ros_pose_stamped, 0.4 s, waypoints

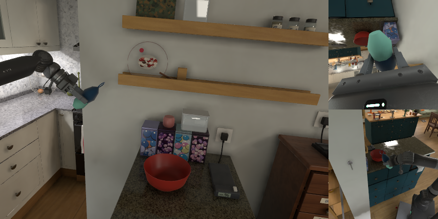R 503 74 309, 64 -35 -68, 45 89 -3, 55. Camera 192 -809 587, 63 71 -32, 77 -64 9
pose: {position: {x: 0.5025, y: 0.0743, z: 0.3088}, orientation: {x: 0.207, y: 0.893, z: -0.105, w: 0.385}}
gripper: {position: 0.0546}

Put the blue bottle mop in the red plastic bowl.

pose: {position: {x: 0.5643, y: -0.0494, z: 0.2629}, orientation: {x: 0.211, y: 0.933, z: -0.057, w: 0.285}}
gripper: {position: 0.0446}
